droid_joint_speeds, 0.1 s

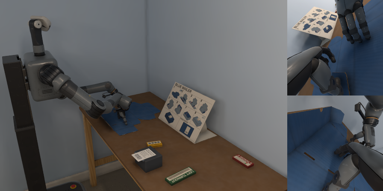R joints 37 34 -58 87 73 -47 -50, 545 -24 816, 16 3 -99, 1 100 3, 96, tips 17 -13 121, 29 103 124, 6 107 125, -18 107 121. L joints 16 8 -11 84 32 -55 -46, 625 138 830, 25 3 -97, -60 79 -13, 29, tips 17 -15 108, 27 -77 109, 6 -44 75, -13 -40 67. Torso joints 742. Base. Camera -110 -1750 1759, 40 83 -38, 90 -44 -2

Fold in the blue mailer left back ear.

[0.00, 0.00, 0.00, 0.00, 0.01, 0.00, -0.01, 0.10, 0.000, 0.000, 0.000, 0.000, 0.000, 0.000, 0.000, 0.000, 0.000, 0.000, 0.000, 0.000, 0.00, 0.40, 0.06, 0.25, 0.37, -0.19, 0.03, 0.70, 0.000, 0.000, 0.000, 0.000, 0.000, 0.000, 0.000, 0.000, 0.000, 0.000, 0.000, 0.000, -0.001, 0.000, 0.000, 0.00]
